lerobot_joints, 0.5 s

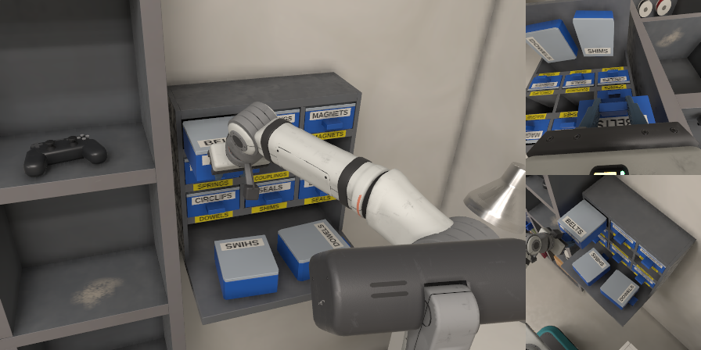R joints -24 -5 93 -19 54 30, 549 150 358, 66 0 -75, 0 100 0, 44. Torso joints 368. Base. Camera -283 381 868, 81 -29 -51, -32 -95 3
{"j1.pos": -23.8, "j2.pos": -4.7, "j3.pos": 93.4, "j4.pos": -19.2, "j5.pos": 54.1, "j6.pos": 29.7, "grip.pos": 40, "t1.pos": 367.5, "forward.pos": 0.0, "left.pos": 0.0, "turn_left.pos": 0.0}

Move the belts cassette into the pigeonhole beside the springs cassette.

{"j1.pos": -20.0, "j2.pos": 4.8, "j3.pos": 83.0, "j4.pos": -16.3, "j5.pos": 53.7, "j6.pos": 24.9, "grip.pos": 30, "t1.pos": 367.5, "forward.pos": 0.1, "left.pos": 0.0, "turn_left.pos": 0.0}
